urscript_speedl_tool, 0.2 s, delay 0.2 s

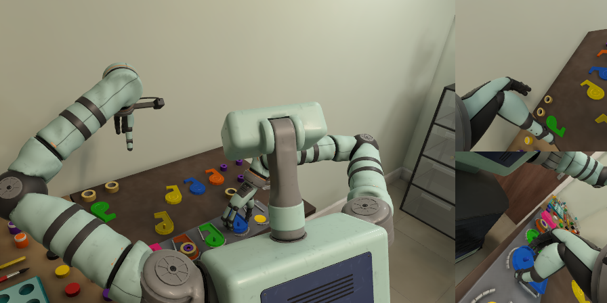R 70 655 770, 0 100 0, -79 0 -61, 44, tips 13 10 105, 18 67 105, 3 66 105. L -234 436 817, 0 100 0, 43 0 -90, 81, tips 13 10 103, 18 -89 104, 3 -90 105. Base. Camera 689, 3 49 87, 100 -6 0

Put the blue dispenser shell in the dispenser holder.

speedl(in_tool([0.001, 0.000, 0.024, 0.00, 0.00, -0.01]), a=5) # right
rq_move(163) # right
set_thumb([0.000, 0.000, 0.000]) # right
set_index([0.000, 0.000, 0.000]) # right
set_middle([0.000, 0.000, 0.000]) # right
speedl(in_tool([0.000, 0.000, 0.000, 0.00, 0.00, 0.00]), a=5) # left
rq_move(0) # left
set_thumb([0.000, 0.000, 0.000]) # left
set_index([0.000, 0.000, 0.000]) # left
set_middle([0.000, 0.000, 0.000]) # left
set_base([0.000, 0.000, 0.00])
